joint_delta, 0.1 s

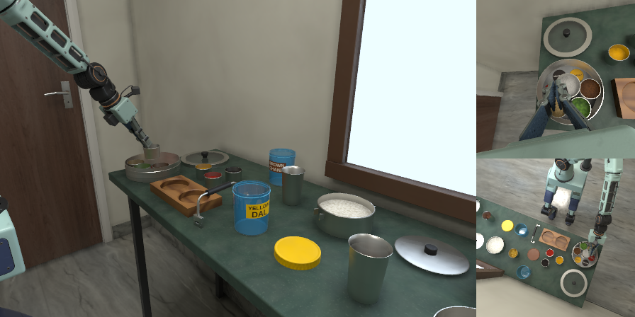R joints -75 40 -41 107 19 12 21, 533 359 113, 57 10 -81, 17 -98 -1, 3. Torso joints 324. Camera 76 -593 375, 66 69 -31, 72 -69 0

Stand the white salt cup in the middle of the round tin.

R502504503500501497500497
